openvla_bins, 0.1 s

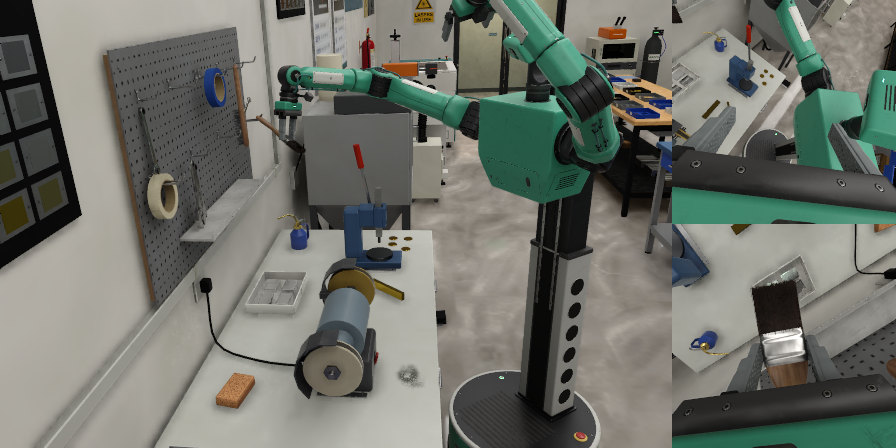R -174 -309 1994, -7 97 21, -46 15 -88, 51. L 347 -522 1512, -1 34 94, 93 -35 14, 110. Camera 1029, -5 -93 -37

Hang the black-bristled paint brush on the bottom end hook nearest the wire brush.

125 133 131 130 123 140 97 128 128 128 128 128 128 255
